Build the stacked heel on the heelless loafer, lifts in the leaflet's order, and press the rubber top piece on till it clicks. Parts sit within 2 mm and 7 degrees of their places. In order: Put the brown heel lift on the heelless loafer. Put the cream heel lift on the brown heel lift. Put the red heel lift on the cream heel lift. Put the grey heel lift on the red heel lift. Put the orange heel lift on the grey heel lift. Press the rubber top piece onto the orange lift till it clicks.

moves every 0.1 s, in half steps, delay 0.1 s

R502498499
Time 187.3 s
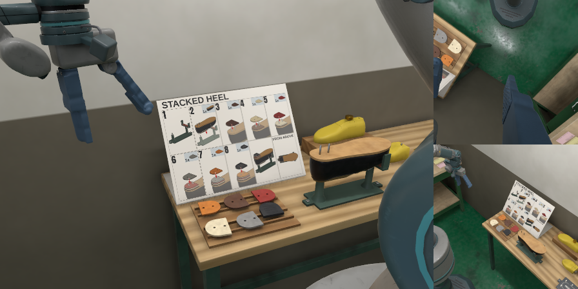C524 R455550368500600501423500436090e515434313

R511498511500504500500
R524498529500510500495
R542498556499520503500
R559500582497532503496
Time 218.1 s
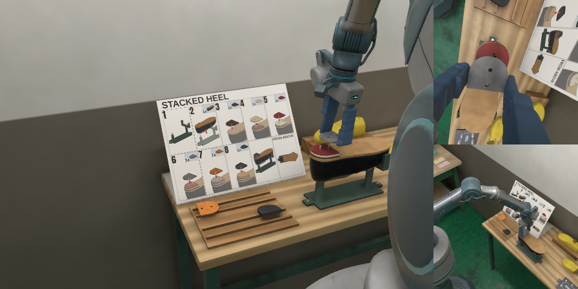C524 R577588459492598519466479592058e566472368

R520504507
hold
hold
hold
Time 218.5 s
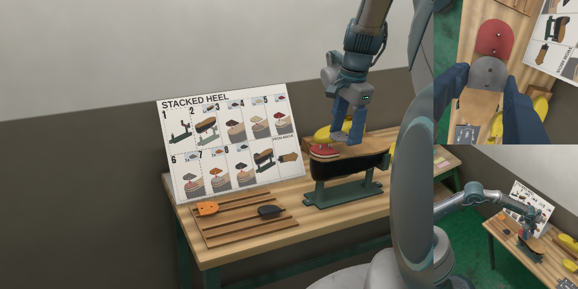C524 R583590461493598520466479592058e569476369

R478498489500502500500
R458498482
R446500478500502500500
R451500481500502500500
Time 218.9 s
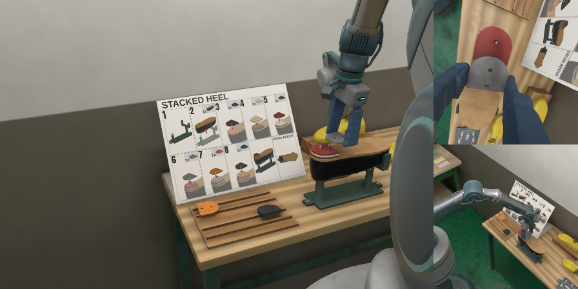C524 R579590460493598520467479592058e566474369

R465504484
R479506491
R491508493
R499508496
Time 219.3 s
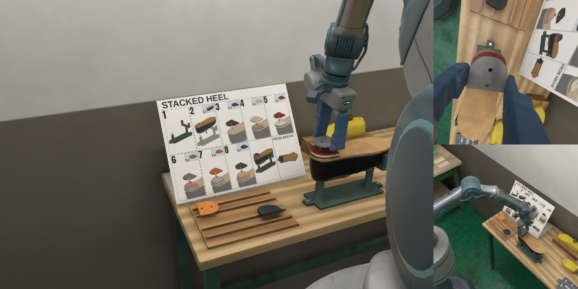C524 R571591457494598520468479592058e563471368

R499508496
R499508498
hold
hold
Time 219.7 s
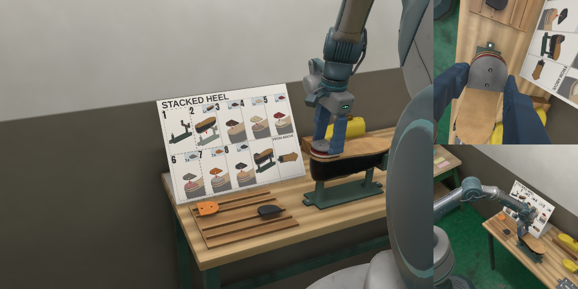C524 R571594457493598520468479592058e562473369

R500496496
hold
R501498497
R499502498
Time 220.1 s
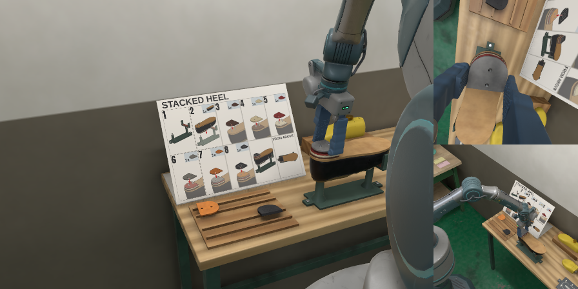C524 R571594457493598520468479592058e563473369

R499506496500502500510
R499504496
hold
hold
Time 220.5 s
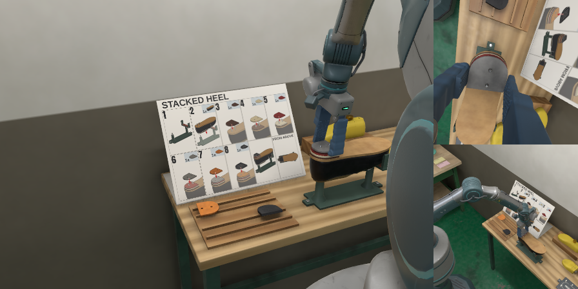C524 R571594457494598519468480593059e562473369

R499496498
R501484497
R499472498
R499464498
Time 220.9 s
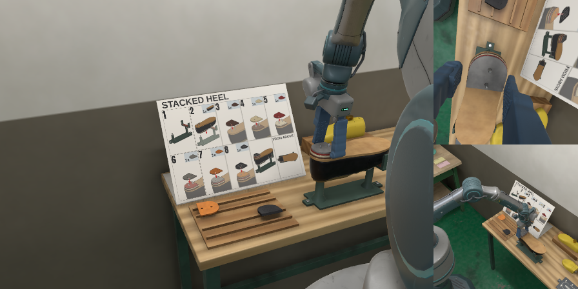C524 R571594457493598520469479593068e562473369

R494462496
R469462493
R437468488
R402484485
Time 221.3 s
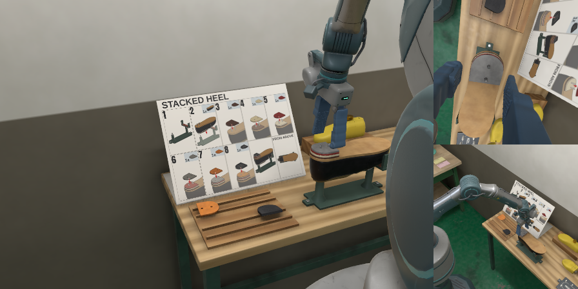C524 R568587457493598520469479593068e561469366

R380504481500502500500
R371520478500504500500
R372528480500504500500
R374540481500504500500
